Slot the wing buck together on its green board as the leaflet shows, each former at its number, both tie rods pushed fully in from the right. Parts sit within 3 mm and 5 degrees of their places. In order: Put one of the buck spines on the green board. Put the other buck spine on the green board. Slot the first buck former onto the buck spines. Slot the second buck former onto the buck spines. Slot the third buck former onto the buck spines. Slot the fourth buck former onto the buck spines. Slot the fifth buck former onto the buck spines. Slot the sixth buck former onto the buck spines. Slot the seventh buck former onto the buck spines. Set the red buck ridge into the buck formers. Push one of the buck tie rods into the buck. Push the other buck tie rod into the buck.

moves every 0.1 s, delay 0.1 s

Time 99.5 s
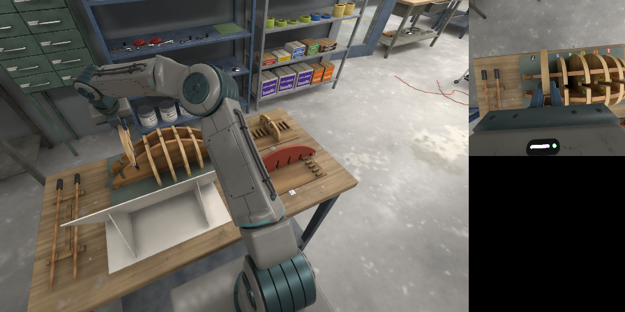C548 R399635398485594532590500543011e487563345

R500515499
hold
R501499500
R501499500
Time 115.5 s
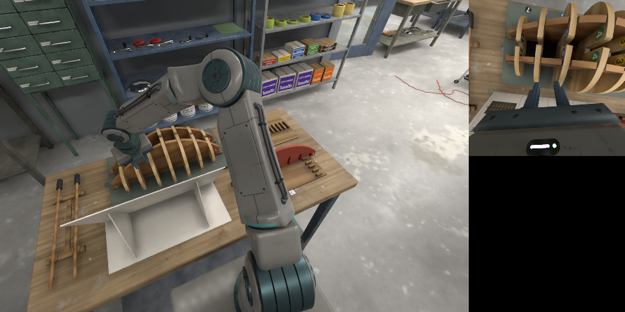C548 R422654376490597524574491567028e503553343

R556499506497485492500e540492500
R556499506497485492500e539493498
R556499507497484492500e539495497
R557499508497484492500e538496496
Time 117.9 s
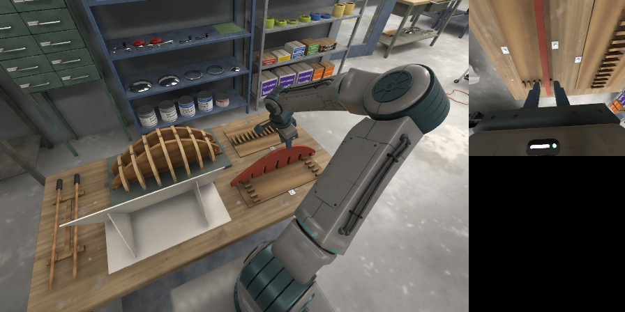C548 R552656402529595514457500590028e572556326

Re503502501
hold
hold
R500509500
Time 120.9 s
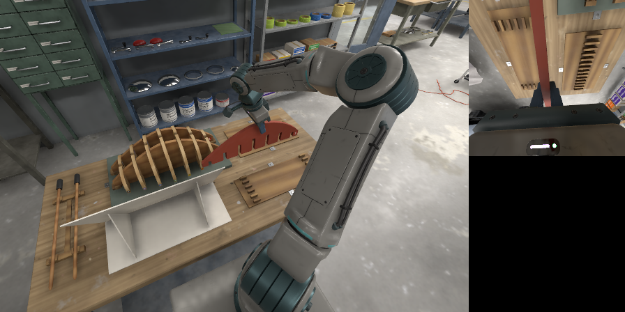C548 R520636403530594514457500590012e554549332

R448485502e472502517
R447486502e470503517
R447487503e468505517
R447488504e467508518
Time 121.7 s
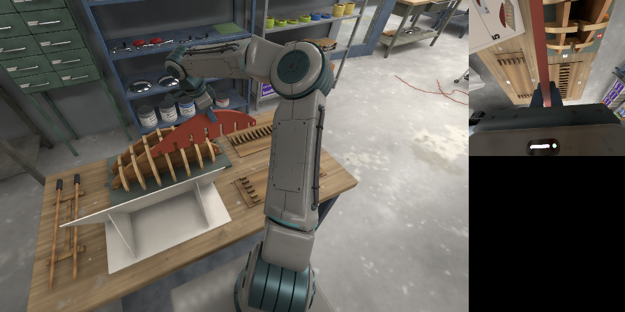C548 R476626405530594514457500590012e526555346

R447492505
R446493505
R446493505e453522510
R447494506
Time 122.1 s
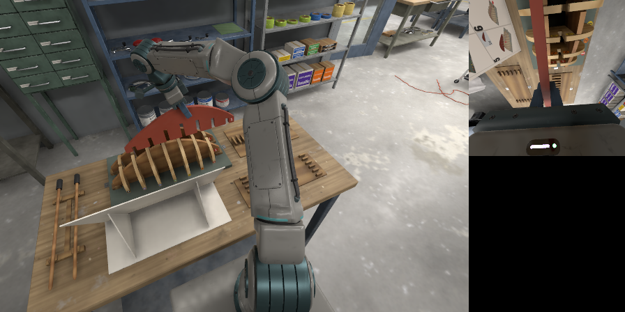C548 R453623407531594514457500591012e506562351

R452496505
R466505503
R481512501
R495510502
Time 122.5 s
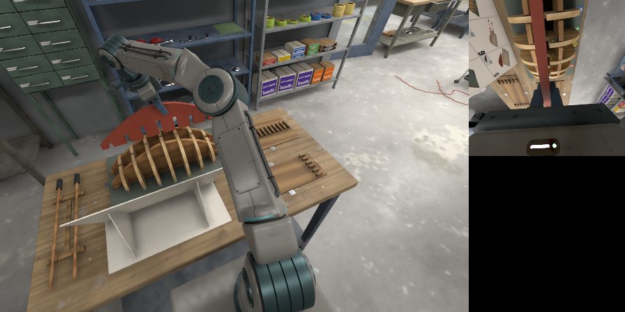C548 R436623409531594514457500590012e492570352

R499504501
hold
hold
R501507500499500501500
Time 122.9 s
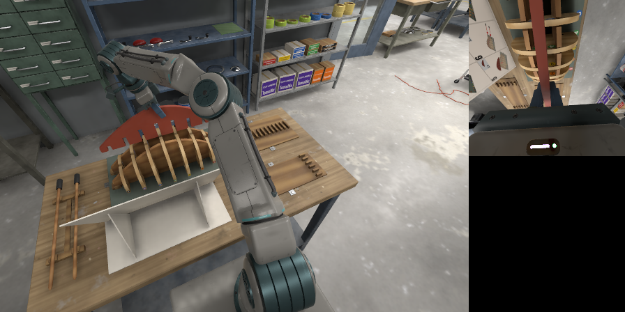C548 R435625409530594515457500590012e491571352

R501515500
R501524500
R500528500
R500529499e504511508
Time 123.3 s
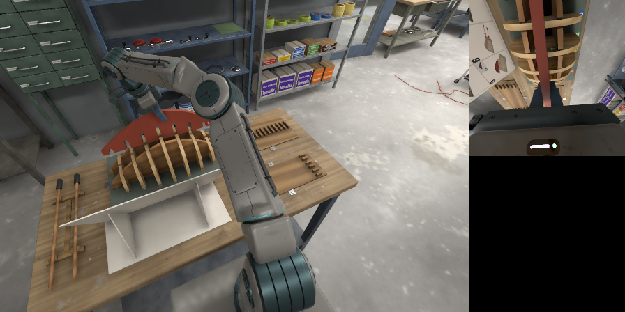C548 R435633409530594514457500590012e492573354

R500525500
R500520499
R500517499
R500519499
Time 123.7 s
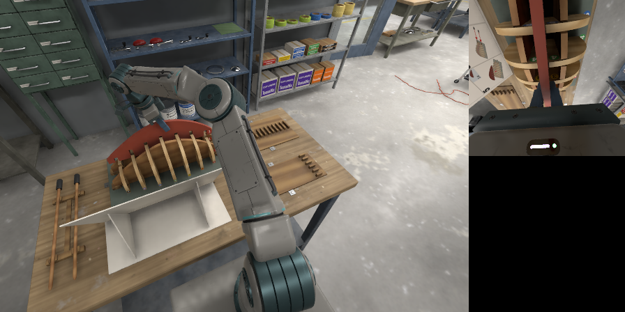C548 R435643409530594514457500590012e493577356

R501524500
R501526500
R500524500
R500518500
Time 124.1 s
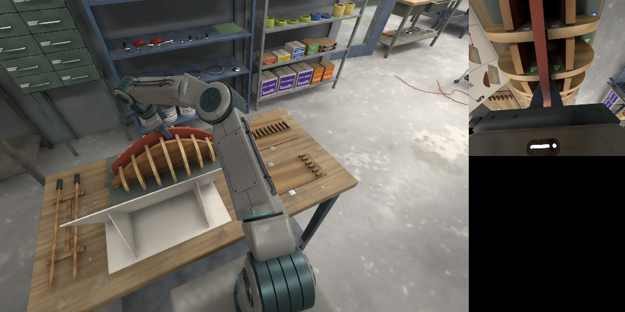C548 R435653409530595514457500590012e493581358

R500512500
R500505500
hold
hold
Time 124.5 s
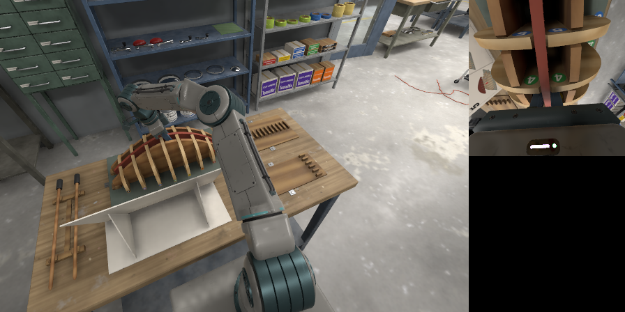C548 R435658409530594514457500590012e492582358

R500501499500500500516
hold
hold
hold
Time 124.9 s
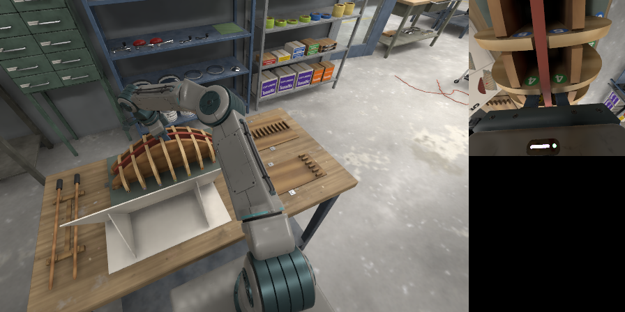C548 R435658409530594514457500590028e493582358

R501494501e502500501
R500483501e503496499
R501471499500501501500
R502461496501502502500
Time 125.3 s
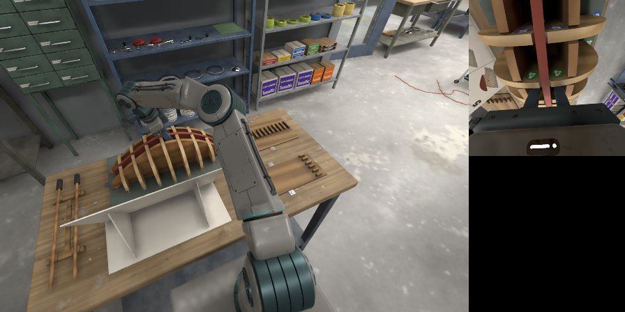C548 R435652409529595514458500591028e494580358

R506462493501505503508
R509472490502510507500
R511481488503514509500
R512483487504516510500e531477493
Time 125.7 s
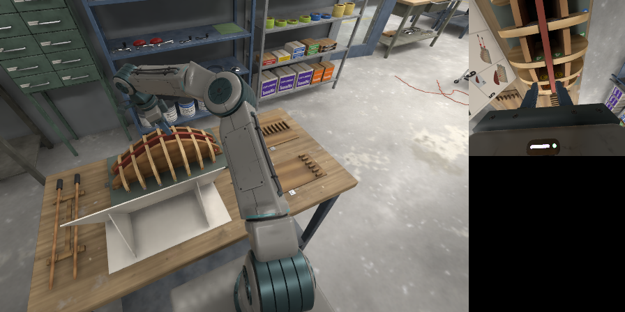C548 R439639406523596514470494595036e501569354

R512484486504516510500
R512484485504515511500
R513484485503515511500
R513484485503515510500
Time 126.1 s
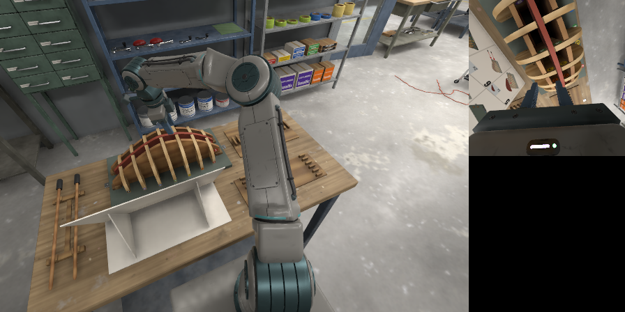C548 R444632399511598516493485599036e514559350

R513484486503516510500
R512484486504515510500
R512483486504515510500e525479478
R513484486503515510500
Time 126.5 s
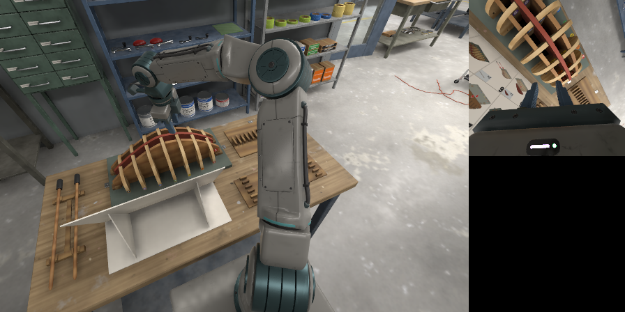C548 R449626394500598520518480596036e524549341

R513484487503515511500
R513484487504515511500
R512483486504515510500
R512484487503515510500
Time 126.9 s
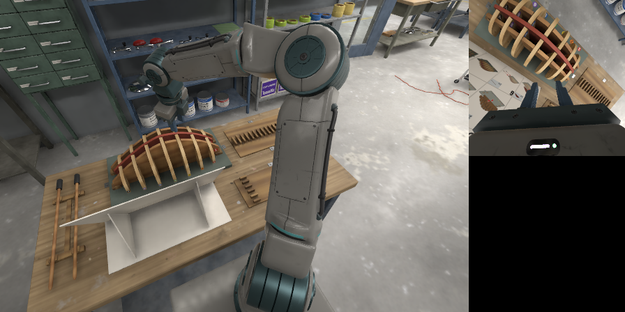C548 R454619388490596527542480589036e532540328

R511486489502513509500
R509489491502510507500
R505493494502507504500
Re503498495
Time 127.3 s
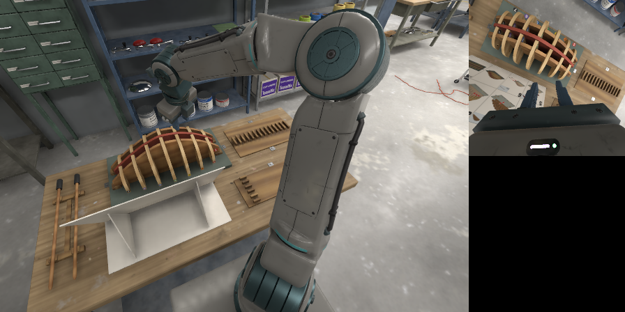C548 R458614384485594532557482580036e535533317

R501500500
hold
hold
B498500504
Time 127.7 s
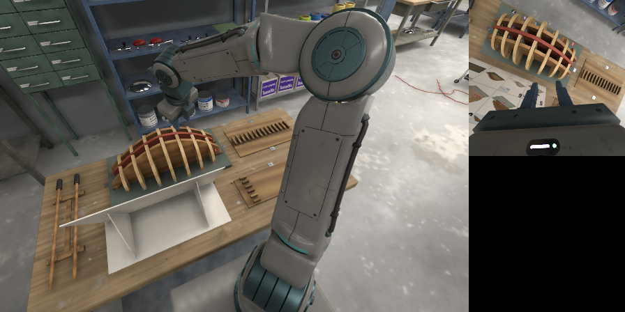C548 R458614384485594532558482580036e536534317

B494500515
B487500532
R499499498 B480499548
B475499561
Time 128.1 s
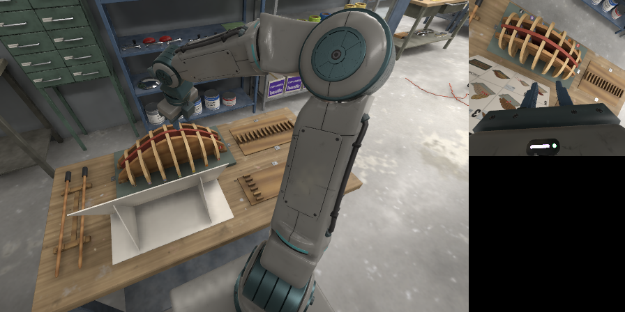C548 R458614384485594532557482580036e536534317

R499499498 B471498569
B469498573
B469498573
B472498567
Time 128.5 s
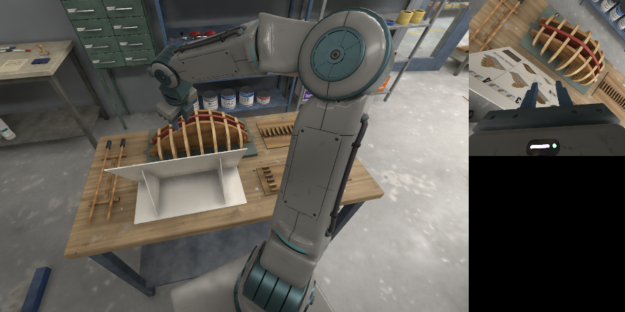C548 R458614384485594532557482580036e536534317

B475498559
B480499546
B486499530
R501500502 B494500514
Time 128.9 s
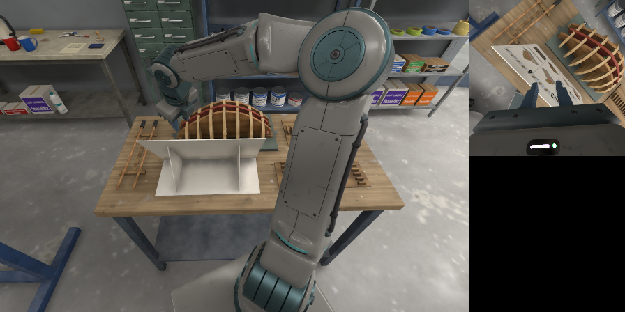C547 R458613384485594532557482580036e536534317

R502501503 B499500506
R501501502 B501500509
B500500520
B500500532
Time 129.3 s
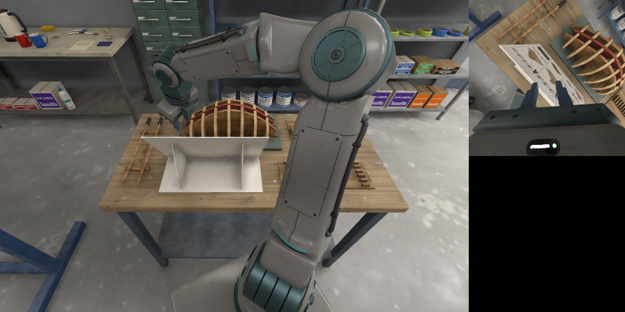C548 R458614384485594532558482580036e536534317

B500500542
R499500500 B500500549
B500500556
B500500562
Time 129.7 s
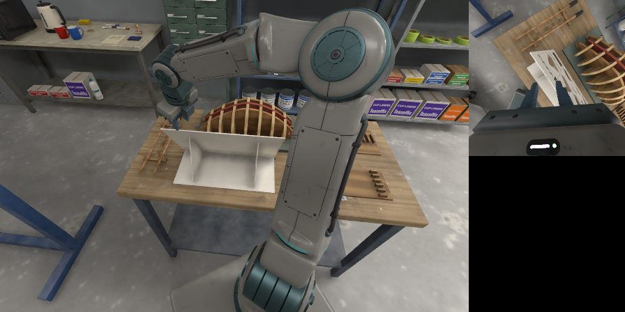C548 R458614384485594532557482580036e536534317

B500500568
R499500500 B500500574
R499500499 B500500578
B500500582
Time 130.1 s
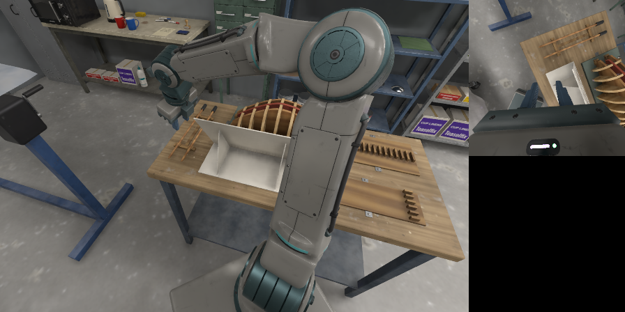C548 R457614384485594532557482580036e536534317

B500500585
B500500587
R500500500500499500500 B500500587
B500500585
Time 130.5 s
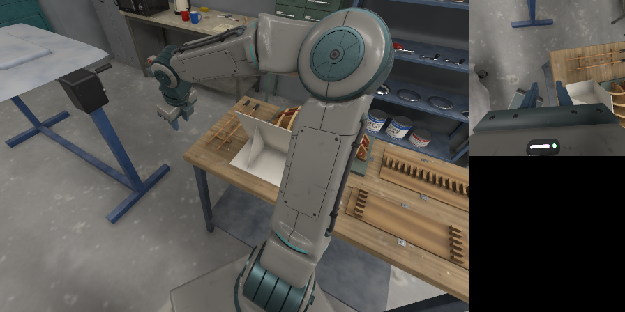C548 R457614384485594532557482580036e536534317

B500500583
B500500581
B500500577
B500500572
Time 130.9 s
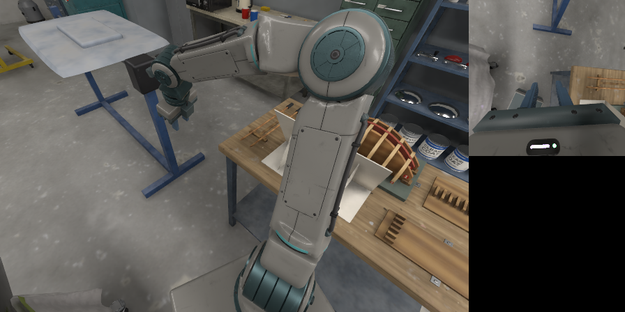C548 R457614384485594532557482580036e536534317

B500499566
R501499500 B500499559
B500499552
B500499543
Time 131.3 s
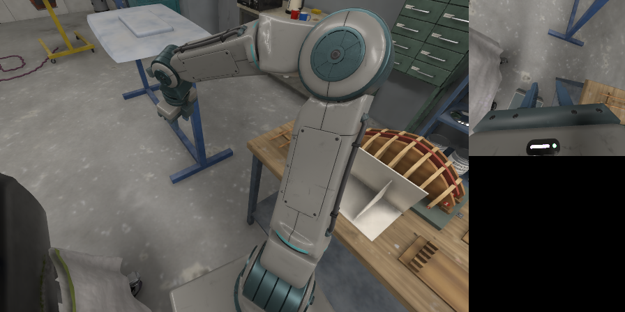C548 R458614384485594532557482580036e536534317

B500499535
R501500501 B501499526
B501499517
R501500501500501500500
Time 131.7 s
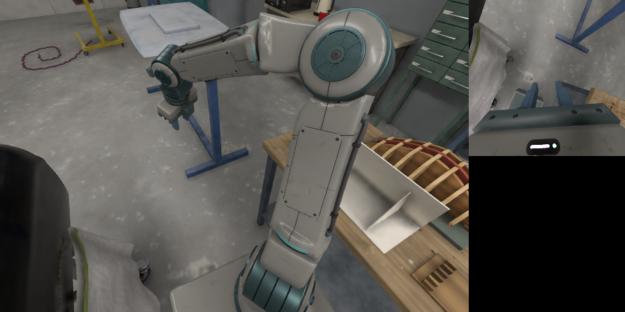C548 R458614384485594532557482580036e536534317

hold
hold
hold
B500500500
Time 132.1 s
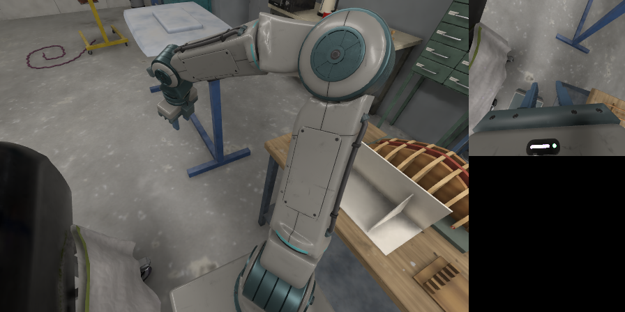C548 R458614384485594532557482580036e536534317

B505500500
B513500501
B524500502
B535500504
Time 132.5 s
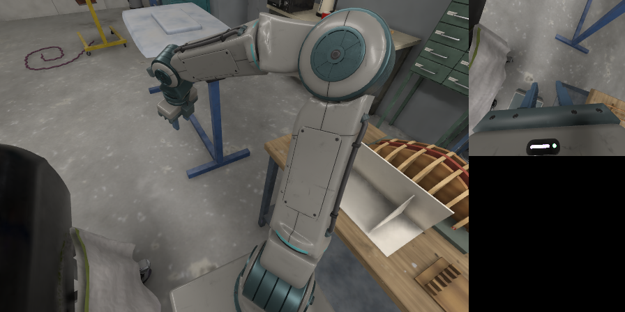C548 R458613384485594532557482580036e536534317

B545500505
B553501506
B559501505
B564501504
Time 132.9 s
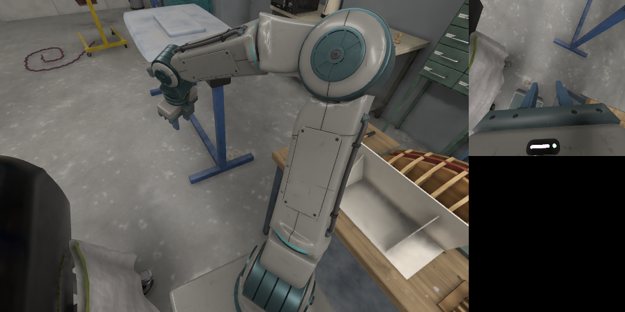C548 R458614384485594532557482580036e536534317

B568501502
B571501502
B571501502
B569501501
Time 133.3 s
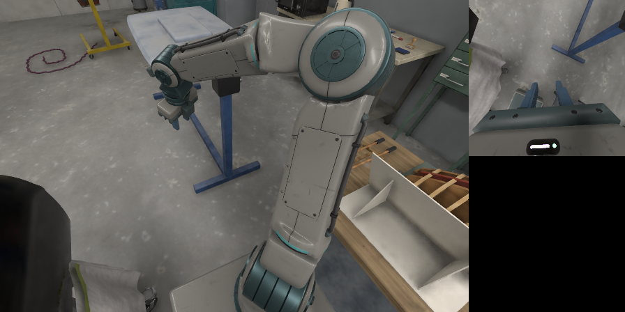C548 R458614384485594532557482580036e536534317

B566501501
B562501500
B555501499
B547500498
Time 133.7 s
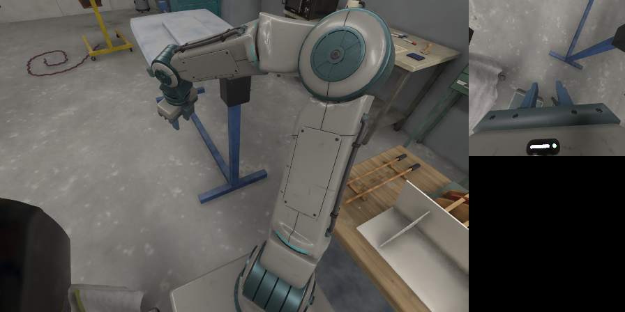C548 R458614384485594532557482580036e536534316

B538500498
B529500499
B518500501
B508500499
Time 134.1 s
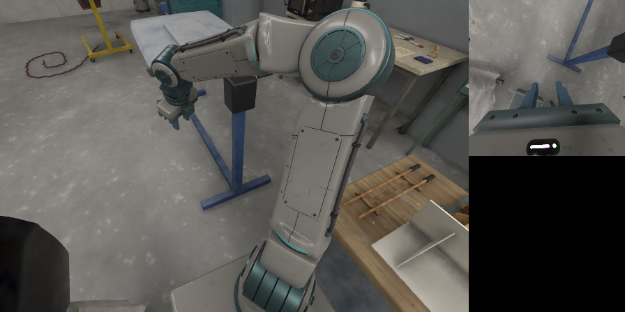C548 R458614384485594532557482580036e536534316

B501500495
B499500486
B500500475
R501500501 B500500464
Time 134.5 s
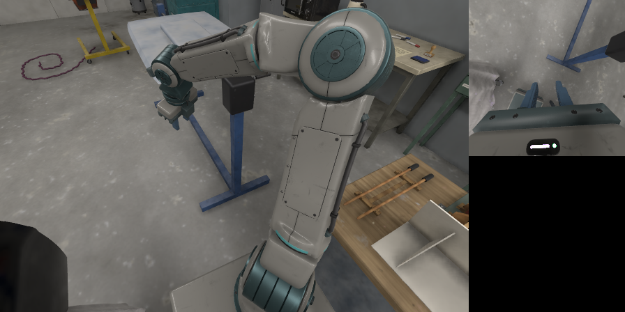C548 R458614384485594532557482580036e536534317

B500500455
R501500500 B500500447
B500500440
B500500433
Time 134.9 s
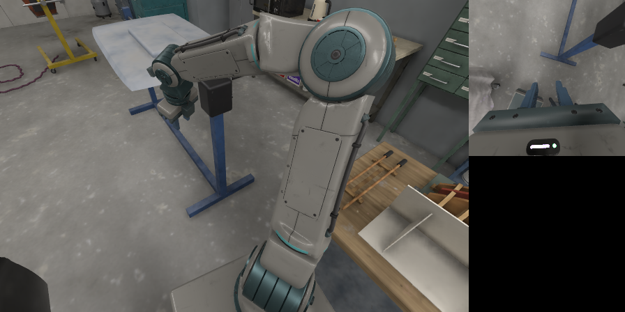C548 R458614384485594532557482580036e536534317

R501500500 B500500427
B500500422
B500500419
B500500416
